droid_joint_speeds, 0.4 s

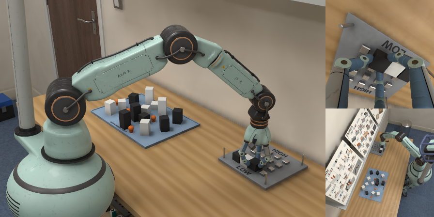R joints 26 58 71 4 47 -117, 556 -271 49, 1 2 -100, 3 100 2, 35, tips 0 -23 145, 23 13 146, -24 13 146. Torso joints 315. Base. Camera -468 -1102 897, 54 72 -44, 79 -61 -3

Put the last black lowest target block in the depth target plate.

[0.00, 0.02, 0.00, 0.00, -0.02, 0.00, 0.85, 0.000, -0.007, 0.004, 0.012, 0.006, 0.009, -0.010, 0.008, 0.006, 0.000, 0.000, 0.000, 0.000]
